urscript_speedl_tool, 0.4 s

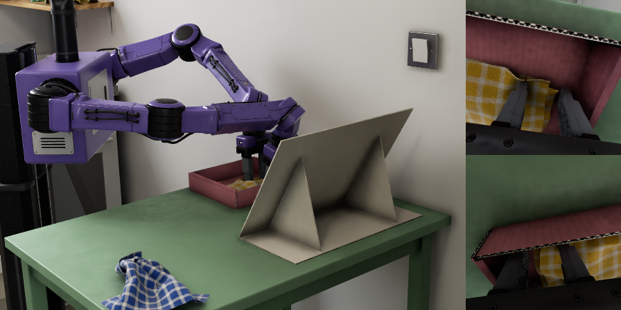R 100 666 1948, -13 98 18, -80 0 -60, 42. L 47 666 2021, 3 100 -4, 80 0 61, 43. Base. Camera 685, -1 28 96, 100 3 0

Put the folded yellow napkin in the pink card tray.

speedl(in_tool([0.000, 0.000, 0.006, 0.00, 0.00, 0.00]), a=5) # right
rq_move(160) # right
speedl(in_tool([0.001, -0.001, 0.008, 0.00, 0.00, 0.00]), a=5) # left
rq_move(160) # left
set_base([0.000, 0.000, 0.000])
